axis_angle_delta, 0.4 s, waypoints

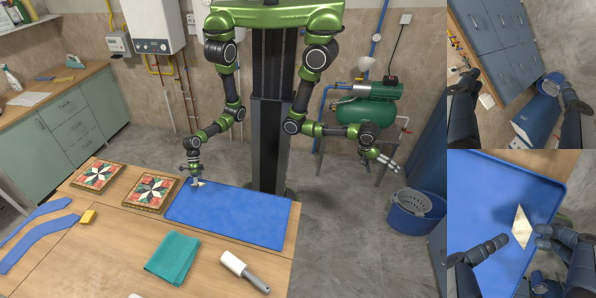R 400 -298 875, 0 0 -100, -93 -37 0, 37, tips 0 -27 129, 12 26 131, -12 26 131. L 156 584 952, 17 68 -71, -48 -58 -66, 126, tips 0 75 145, 12 -74 147, -12 -74 147. Base. Camera 1182 211 1874, -70 -30 -65, -32 94 -9

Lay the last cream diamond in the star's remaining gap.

right position: 0.1 -0.2 -1.2; rotation: 0.87 -0.19 0.46 0.1; thumb: 0.0 0.0 0.0; index: 0.0 0.0 0.0; middle: 0.0 0.0 0.0
left position: 0.0 0.0 0.0
base: 0.0 0.0 0.0
